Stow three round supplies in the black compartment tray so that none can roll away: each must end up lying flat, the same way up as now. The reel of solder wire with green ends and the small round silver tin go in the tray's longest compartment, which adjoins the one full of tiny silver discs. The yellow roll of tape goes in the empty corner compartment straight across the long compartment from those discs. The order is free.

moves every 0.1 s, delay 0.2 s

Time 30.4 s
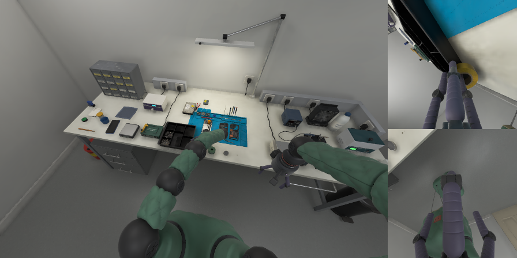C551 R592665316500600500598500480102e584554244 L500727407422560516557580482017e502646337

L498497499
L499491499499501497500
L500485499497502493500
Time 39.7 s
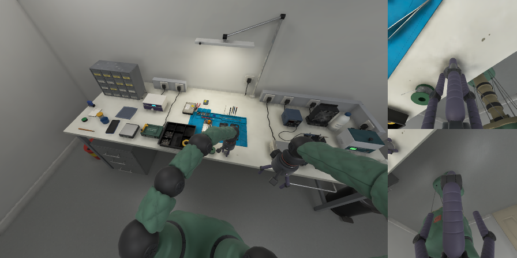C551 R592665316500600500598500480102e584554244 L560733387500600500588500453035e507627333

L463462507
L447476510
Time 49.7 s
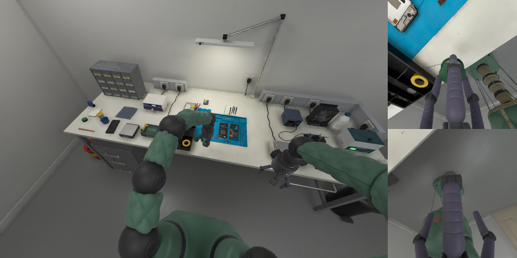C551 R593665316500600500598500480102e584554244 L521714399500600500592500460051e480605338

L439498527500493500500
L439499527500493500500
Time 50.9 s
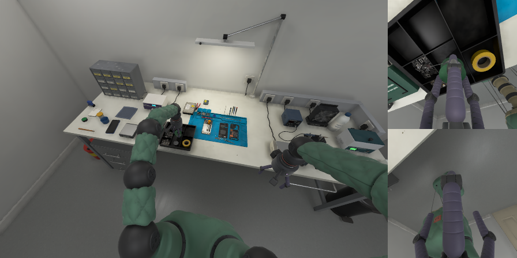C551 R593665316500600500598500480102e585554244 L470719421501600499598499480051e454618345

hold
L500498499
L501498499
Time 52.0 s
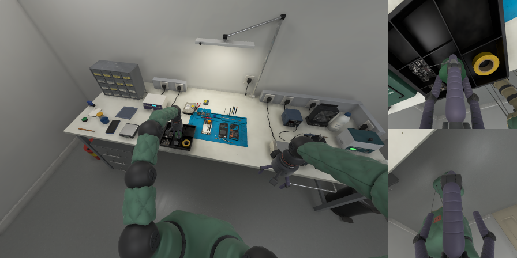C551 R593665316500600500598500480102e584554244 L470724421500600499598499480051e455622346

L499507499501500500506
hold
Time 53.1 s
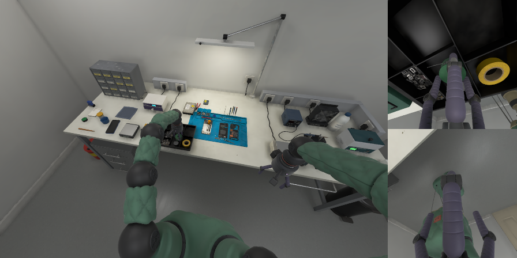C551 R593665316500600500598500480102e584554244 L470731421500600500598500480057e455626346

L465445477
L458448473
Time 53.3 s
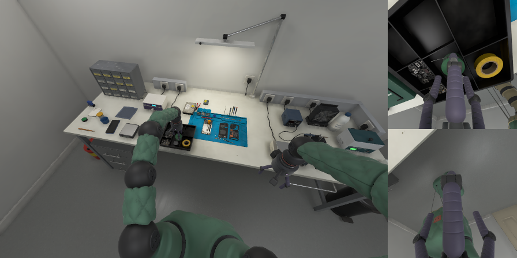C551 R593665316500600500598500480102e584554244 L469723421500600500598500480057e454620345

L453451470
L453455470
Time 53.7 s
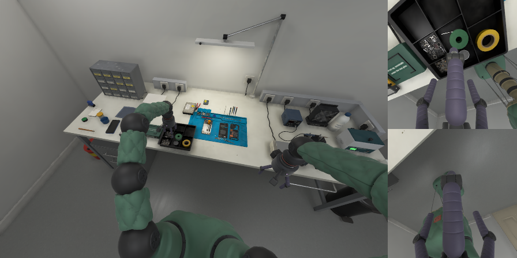C551 R593665316500600500598500480102e585554244 L457706413500600501598500480080e444601338

L480482486
hold
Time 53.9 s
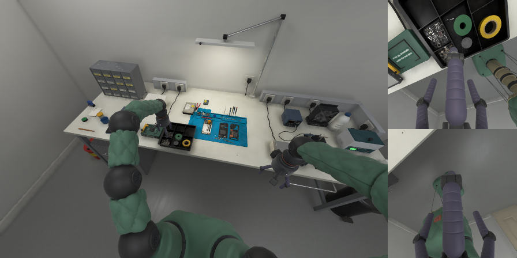C551 R593665316500600500598500480102e585554244 L450699409500600501598500480080e439594333

hold
hold
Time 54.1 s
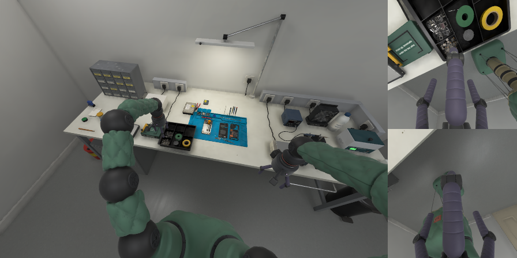C551 R593665316500600500598500480102e585554244 L445695406500600501598500480080e437591330

L500498499
hold
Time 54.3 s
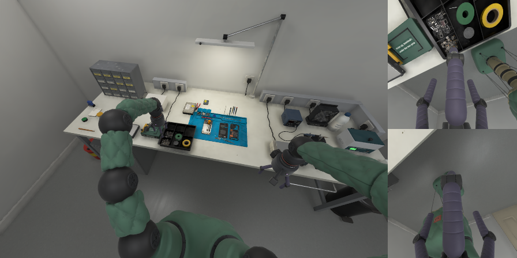C551 R593665316500600500598500480102e585554244 L445695406500600500598500480080e436590330

hold
L500498499
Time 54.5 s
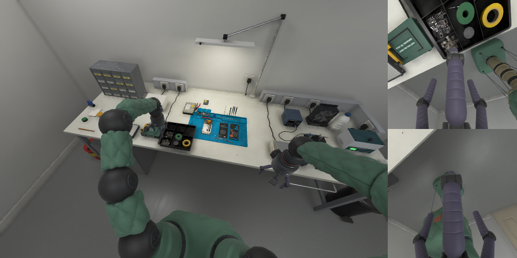C551 R593665316500600500598500480102e585554244 L445695405500600500598500480080e436590330

hold
hold
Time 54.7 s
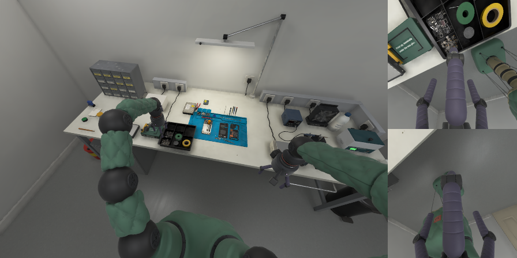C551 R593665316500600500598500480102e585554244 L445695406500600500598500480080e436590330

hold
hold
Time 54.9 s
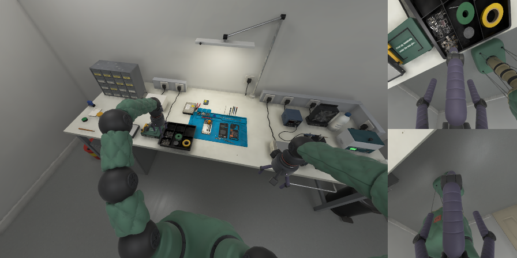C551 R593665316500600500598500480102e585554244 L445695406500600500598500480080e436590330

hold
hold
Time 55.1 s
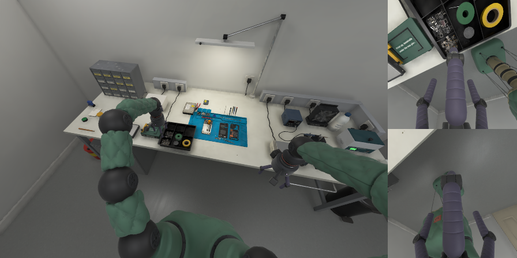C551 R593665316500600500598500480102e585554244 L445695406500600500598500480080e436590330

done
